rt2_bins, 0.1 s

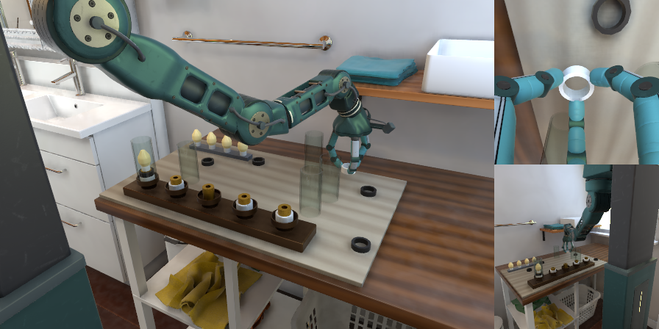R 651 -201 65, 0 0 -100, -88 47 0, 32, tips 0 -24 152, 21 12 152, -21 12 152. Base. Camera -256 -492 528, 74 51 -44, 55 -84 -4

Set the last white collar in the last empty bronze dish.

0 124 132 143 128 127 126 225 128 128 128 128 128 128 128 128 128 128 128 128
